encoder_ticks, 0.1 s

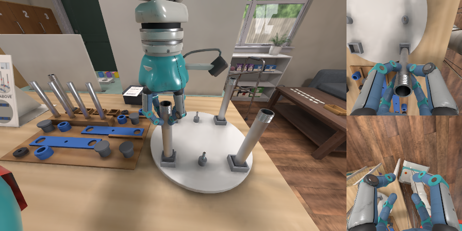R joints 93 108 -79 131 -69 88 71, 299 -401 1141, 0 0 -100, -87 49 0, 46, tips 0 -30 123, 30 0 123, 0 30 123, -30 0 123. L joints 78 54 -83 133 -101 80 -11, 315 166 973, 3 1 -100, -29 -96 -2, 18, tips 0 14 122, 16 0 122, 0 -17 122, -15 0 122. Torso joints 516. Base. Head 32 36. Camera 150 46 1125, 69 43 -59, 53 -85 0
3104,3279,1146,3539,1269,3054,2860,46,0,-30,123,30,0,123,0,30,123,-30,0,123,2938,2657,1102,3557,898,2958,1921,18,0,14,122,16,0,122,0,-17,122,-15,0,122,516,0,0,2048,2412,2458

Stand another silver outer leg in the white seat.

3103,3279,1145,3540,1267,3052,2860,47,0,-30,123,30,0,123,0,30,123,-30,0,123,2938,2654,1086,3555,887,2947,1924,3,0,-6,108,-15,0,100,0,15,99,14,0,102,517,0,0,2048,2412,2458
